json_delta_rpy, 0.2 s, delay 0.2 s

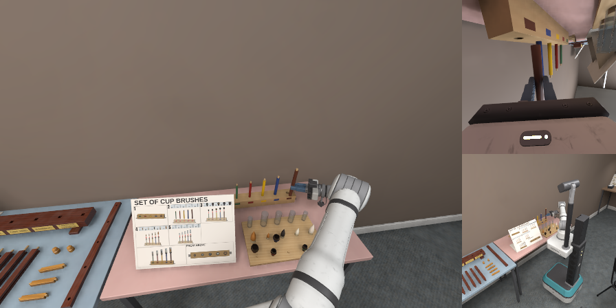R 612 -346 142, 55 82 -15, -83 56 0, 16. Base. Camera 10 131 819, 81 -18 -56, -22 -98 0

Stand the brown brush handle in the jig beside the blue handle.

{"arm": {"position": {"x": 5.4, "y": -0.7, "z": -5.5}, "grip": 0.00}}
